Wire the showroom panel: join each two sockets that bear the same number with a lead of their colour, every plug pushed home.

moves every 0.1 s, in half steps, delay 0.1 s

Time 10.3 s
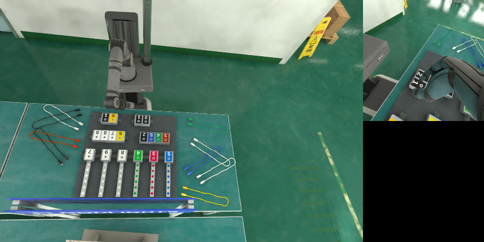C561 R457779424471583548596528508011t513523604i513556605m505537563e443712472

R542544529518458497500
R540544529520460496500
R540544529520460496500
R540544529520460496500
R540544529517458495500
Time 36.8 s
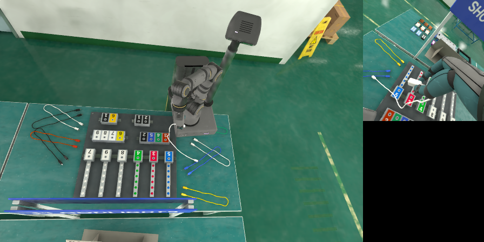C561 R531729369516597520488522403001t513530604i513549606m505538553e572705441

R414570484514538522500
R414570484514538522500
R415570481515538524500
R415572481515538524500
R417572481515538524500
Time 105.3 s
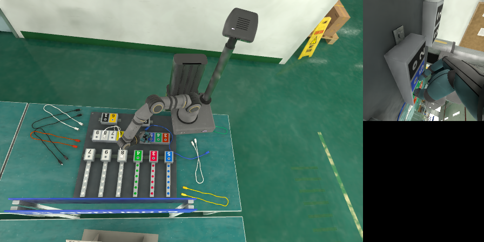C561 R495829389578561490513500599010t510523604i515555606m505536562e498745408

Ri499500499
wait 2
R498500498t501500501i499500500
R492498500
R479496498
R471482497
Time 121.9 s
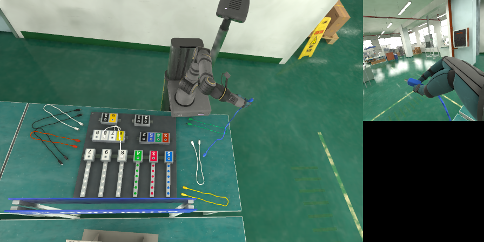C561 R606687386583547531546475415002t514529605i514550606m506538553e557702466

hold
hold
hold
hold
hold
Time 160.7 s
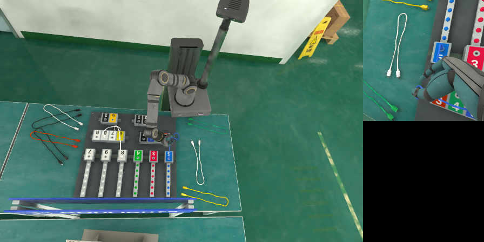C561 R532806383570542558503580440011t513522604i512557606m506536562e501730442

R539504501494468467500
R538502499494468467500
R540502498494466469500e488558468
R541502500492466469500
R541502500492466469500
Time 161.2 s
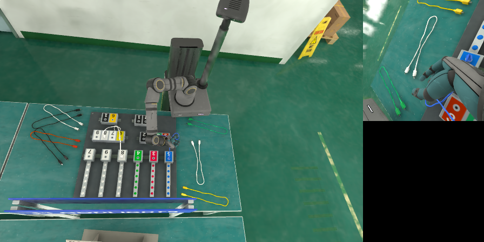C561 R541806384562527574541570441011t513522604i512557606m506536562e497742436

R541502500492466469500
R541502500492464471500
R543500500493464473500
R543500500491462475500
R543500500489462476500
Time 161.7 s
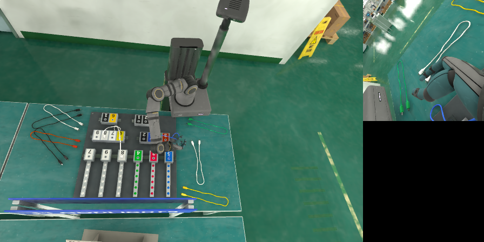C561 R549806384545519587570554452011t513522604i512557606m506536562e498753427

R541500502489462476500
R541498502489462476500
R541498502487462476500
R543498502486462478500
R543498502484462479500
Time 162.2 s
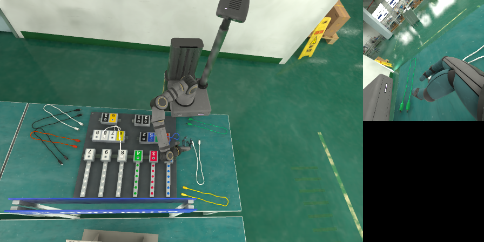C561 R557806385524520595588537470011t513522604i512557606m506536562e505760417

R543496502484460479500
R541496502482462479500e541518468
R542498504480462481500e539518470
R542496504478464482500e538508474
R542496504478464482500e538504476
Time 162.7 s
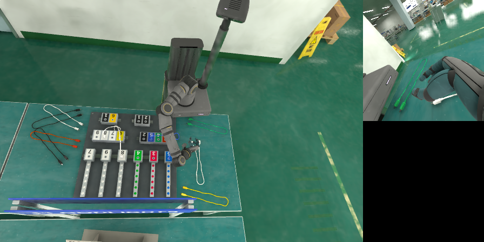C561 R566806385500531595598520494011t513522604i512557606m506536562e514765410

R540496505476464480500
R540498507476466480500
R540506507474466481500
R538516507472468481500
R534532506470468481500
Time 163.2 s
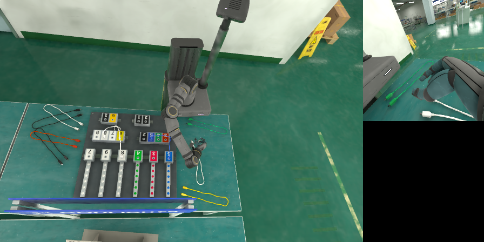C561 R574806386480548585598507519011t513522604i512557606m506536562e522765406

R525548505472470483500
R517568503479478486500
R506580501486488492500
R502574500
R500560500498498498500
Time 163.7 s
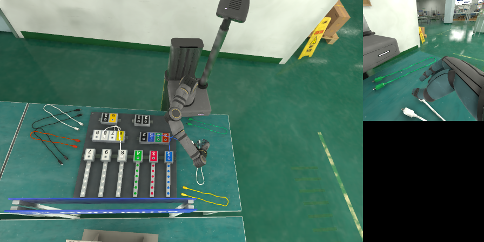C561 R580818387471567568592500540011t513522604i512557606m506536562e527768403

R500534500
R498516500
hold
hold
hold
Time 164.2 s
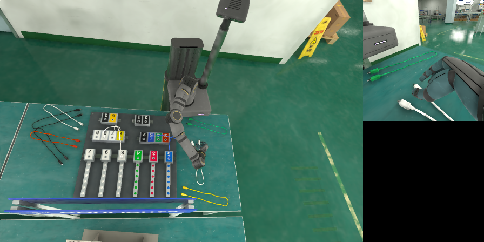C561 R580826387470568567591500541011t513522604i512557606m506536562e528771403

R491508504498502500500
R479518508e479512508
R467536510500506500500
R464550513500506500500
R467556510500506500500
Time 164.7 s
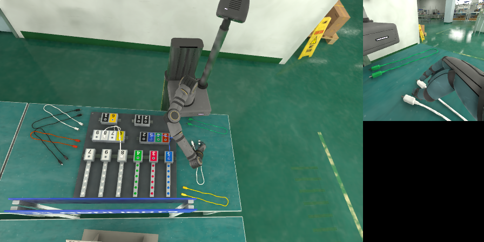C561 R576831388472568567592500539011t513522604i512557606m506536562e525773404

R477556508500504500500
R489544504
R494532501
R498516500
hold
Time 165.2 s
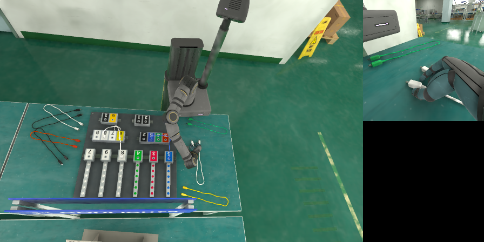C561 R572841389473568568593500537011t513522604i512557606m506536562e523778406

hold
R500502500t500502500i500496500
Rt500504500i501494500
R500502500500498500500t500504500i501493500
Rt500504500i501493499
Rt499504500i500493500
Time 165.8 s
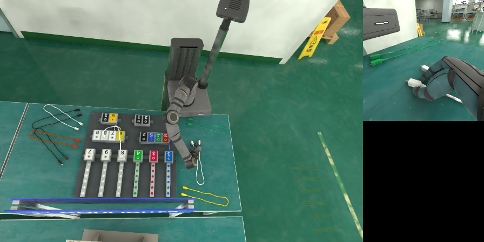C561 R572841389473568568593500537005t514526604i513551606m506536562e524778406

Rt499504500i500494500
Rt499505498i500494497
R498498500t500512496i502489495m500500498
R498486500t501518493i503484492m500500497
R500466500t501515495i503487495
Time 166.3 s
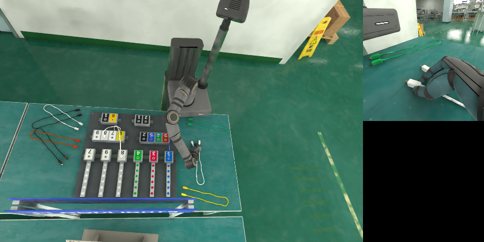C561 R572841389473568568593500537002t513527604i513548605m506536561e524778405

R500442500t501509497i502492497m500500497
R500420500500502502500t501506498i501494498e477464506
R498402500499504506500m500500497e473450509
R498390500501508514500t501507498i500492497
R491394498499516525500t501510497i501491496m500500497
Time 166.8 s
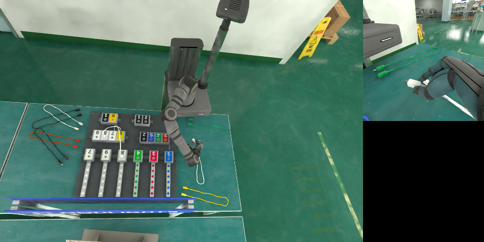C561 R572826389472568568593502536003t513527604i514548605m506536557e520771406

R485406495500520533500t501511497i502489496
R474420493499524535500t501513496i502488495m500500498
R466430490499526537500t501515495i502486494m500501498
R457438490499528537500t502516494i503484493
R455446488499528537500
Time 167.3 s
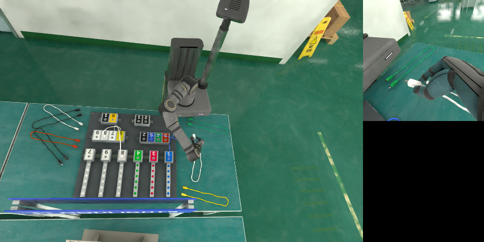C561 R567806388468562572594526520002t513528604i513548605m506537553e516755410

R453454489499528535500t502513496i501487495e488454523
R453462487499528535500t502507498i496491497e490462520
R453470487499528535500t504505499i496493497
R455478488498530533500
R455486488496530533500i501493497
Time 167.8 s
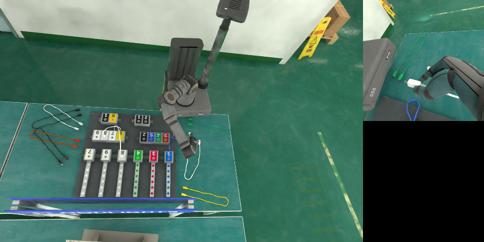C561 R557797385469554578586551499003t514527604i513548605m506537553e514745415

R453492489496532533500t501507498i501494498
R453496487496532533500
R453498489496532531500
R453500489494532532500
R451500489491532530500
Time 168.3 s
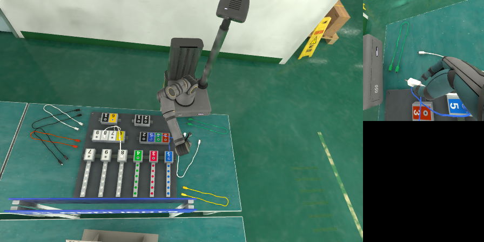C561 R547796383476549584568570479003t515527604i513549605m506537553e513738419

R453498489491532530500
R451498489491532530500e496480519
R453500489491532530500
R453500489490532531500
R453500489490532531500
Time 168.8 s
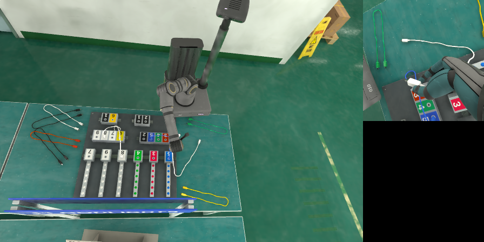C561 R537796381486550585542581460003t515527604i513549605m506537553e513733424

R453498489490532531500
R453498489490532531500
R453498491488530531500
R453498491486530531500
R453498491486530531500
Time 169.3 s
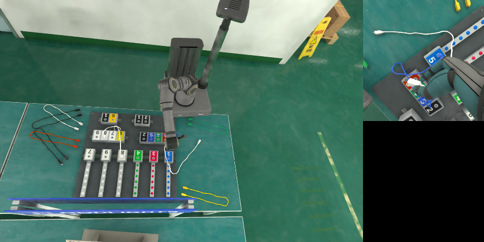C561 R527796378494555583511583446003t515527604i513549605m506537553e514727427

R453498491486530531500
R455498488486528531500e508484511
R455496488486528533500e508486511
R455498490486528533500
R455498490486528533500
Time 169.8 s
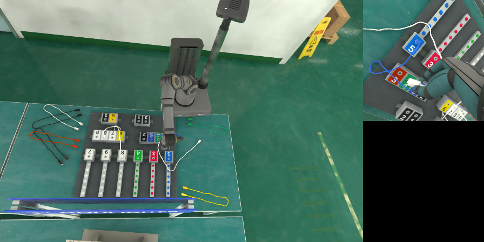C561 R518796376498562578482577439003t515527604i513549605m506537553e516723430

R455498490486526533500t499507498i501493498
R455498490486526535500
R455498490486524535500
R455498490487524537500
R457498488487524537500
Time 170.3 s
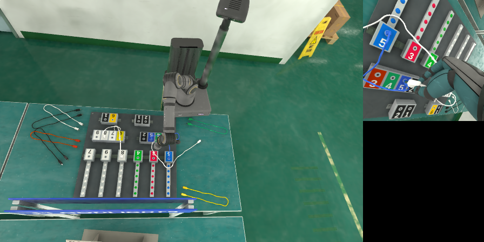C561 R508796374496569572451561438003t513527604i513549605m506537553e519720431

R457498490489524537500
R457498490489524537500
R455500490489522539500
R455500488489522539500
R457500488491522538500
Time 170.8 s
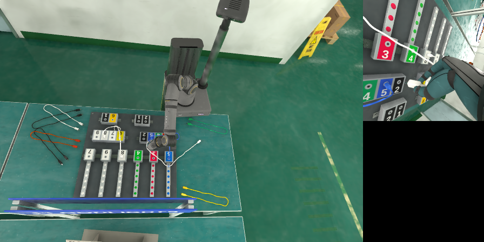C561 R497796371488574566423535446003t513527604i513549605m506537553e523720429

R459500489491522538500e503520475
R466500492495520536500
R472500493496516531500
R483500495497512525500
R489500496497508519500
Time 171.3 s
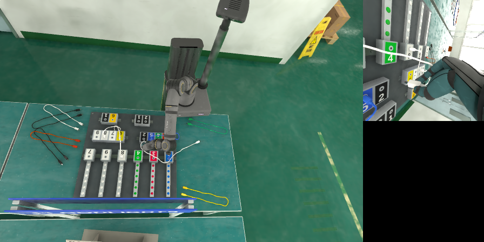C561 R489796369478573565410510458003t513527604i513549605m506537553e524724423

R494500499498506511500
R498498498
hold
hold
R500500500
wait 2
B499497500
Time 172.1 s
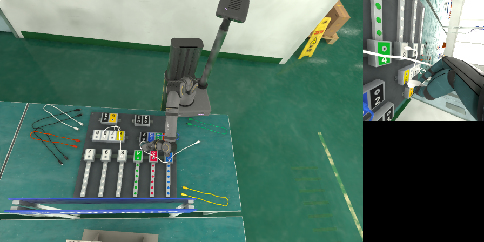C561 R488796369476572565408504461003t513527604i513549605m506537553e525725421

B495489500
B488477500
B482466500
B477457500
B474450500
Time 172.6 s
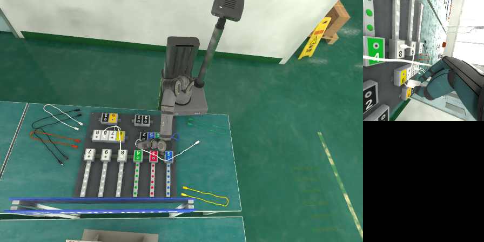C561 R479796372476572565408504461003t513527604i513549605m506537553e515725424

B472445500
B471444500
B472446500
B475450500
B478457500
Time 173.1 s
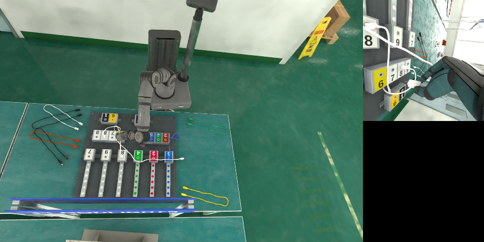C561 R448796382476572565408504461003t513527604i513549605m506537553e485725435

B483466500
B488478500
B494490500
hold
hold
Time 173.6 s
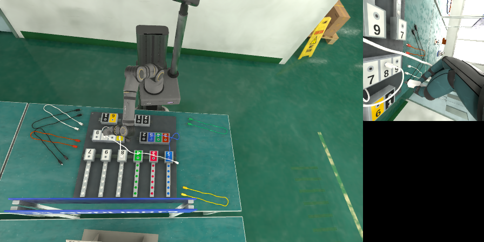C561 R430796388476572565408505461003t513527604i513549605m506537553e468725441

hold
hold
hold
hold
hold
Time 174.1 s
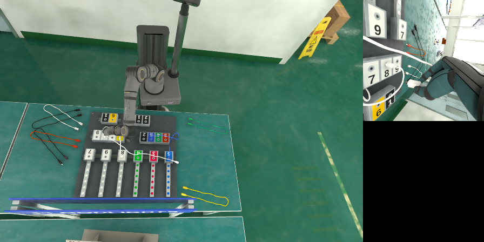C561 R431796388476572565408504461003t513527604i513549605m506537553e468725441

R500512500
R500526500498500502500
R500544500496500503500
R500558500495500505500
R500576500493500505500
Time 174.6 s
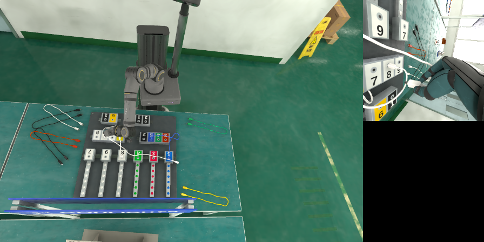C561 R431798388475572565408503461003t513527604i513549605m506537553e468726439

R502586498491500508500
R500582498491500506500
R502570500493500505500e492534479
R500552500
R500536500
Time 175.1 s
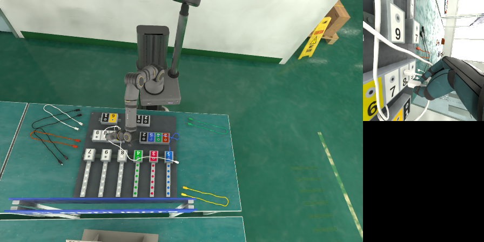C561 R431816388472575560408497461003t513527604i513549605m506537553e467733434

R500520500
hold
hold
hold
R500502500504500499500
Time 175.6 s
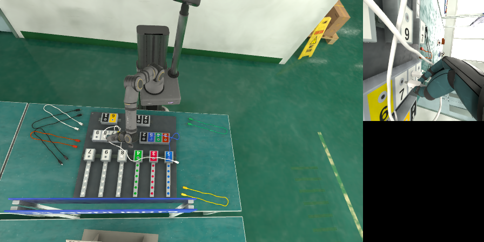C561 R431821388471575560408496461003t513527604i513549605m506537553e467736433

R500506500506500499500
R500508498506500499500
R500506498
R500506500
R500506500
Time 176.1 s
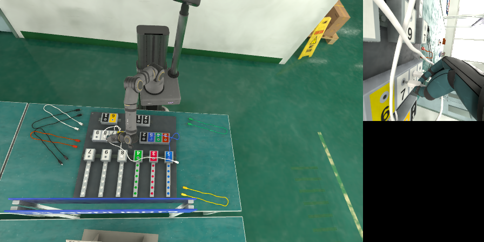C561 R431822388472573562408497461003t513527604i513549605m506537553e467738432

R500508500
R500508500500498500500
R502506502500488500500
R504506501500476500500t502508498i502490497
R505506503500468500500t502510497i502488496
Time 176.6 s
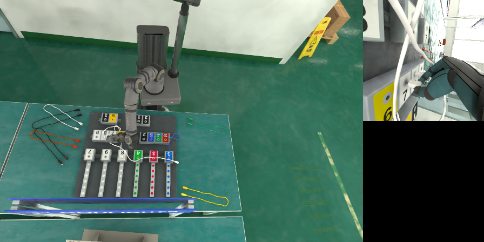C561 R431824388470573562409497459003t512528604i513549605m506537553e467738432

R505506503500466498500t502512496i502486495
R505506503500466498500t502514496i502485494
R505506503500466498500t503515495i503483493
R503504504500466500500t503516495e496478519
R503504504502468500500i503482492
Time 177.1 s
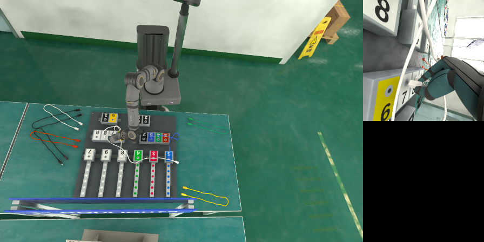C561 R432824388456573552421497438002t511528604i513548605m506537553e468732435

R503506504502476500500
hold
hold
hold
R499502504
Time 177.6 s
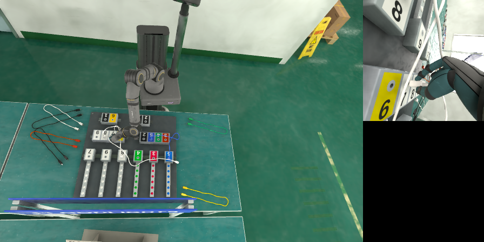C561 R432825387448573545432497427000t508530603i522546605m506537553e467729438

hold
R499504506500498498500t506518493i495481491
R500506508500488500500t508528486i497473484
R500508512500474500500t509530485i499470482
R501510514502466500500t510530484i503468480
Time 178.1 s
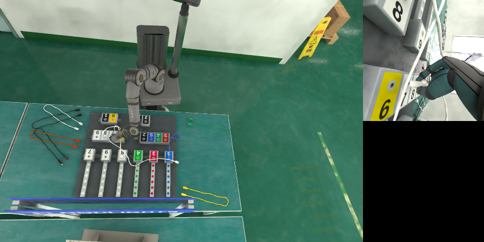C561 R432825388448573543434497425000t507531603i517548605m506537553e467729438

R501512516502462500500
R501516516502460500500t511531484i506467480
R501518516502460500500
R499520518504460497500
R499522518504460497500
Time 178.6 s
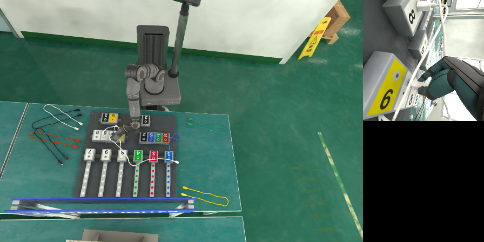C561 R432826388437573526458496410000t504531603i514548606m506537553e467724442

R497518517504460497500
R497518517504464497500
R497518515504474497500
hold
hold
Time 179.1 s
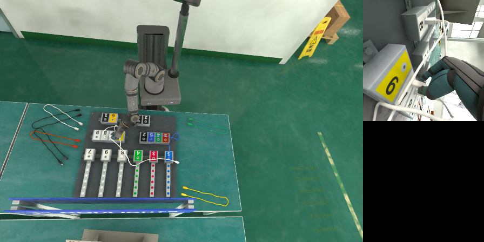C561 R432826389432573509483496402000t505532603i513550606m506537553e465721447

hold
hold
R498518511504488497500t512532482i508462476
R500520512504474499500
R501520514504470499500i509462475
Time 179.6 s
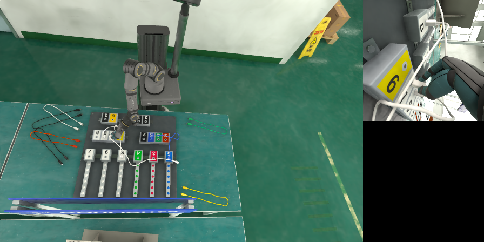C561 R432827389431573505488496401000t504532602i513550606m506537553e465721447

R499526516506472497500e452514527
R499524516507474497500e404534565
R504536520509474494500e348582612
R500524512505476495500e320642667
R495510507501478496500e345684688
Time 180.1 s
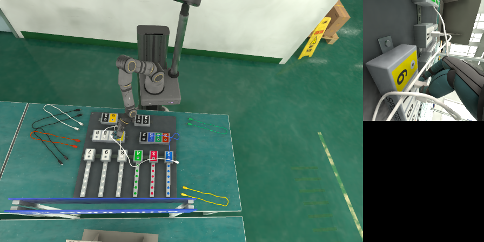C561 R433828390431572493508498400000t503534602i513552606m506537553e451726458

R489502504500478498500e396698681
R487500505498474500500e454644633
R487500505500470500500e488580588
R491502504500476500500e500528551
Re502512522
